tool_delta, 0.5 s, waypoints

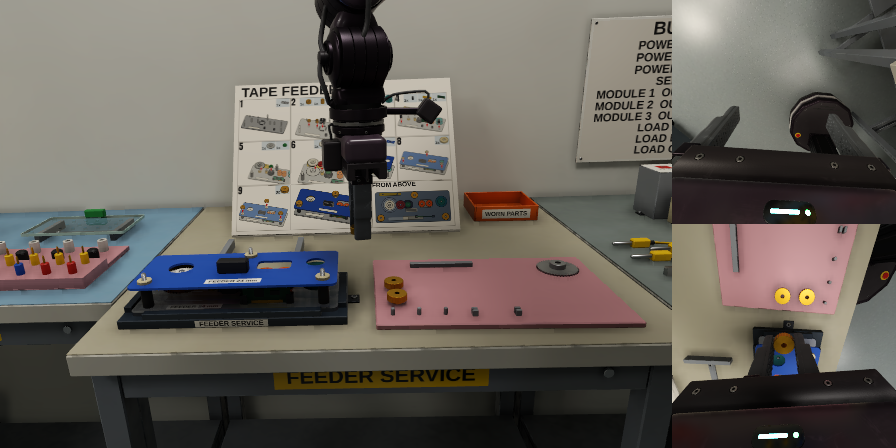R 24 206 617, 0 100 0, 12 0 -99, 24. L -429 150 269, 0 100 0, 65 0 76, 110. Base. Camera 307, -1 31 95, 100 4 0

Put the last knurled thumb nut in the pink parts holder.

R542470518500500612476 L500500500500500500500 B500500500
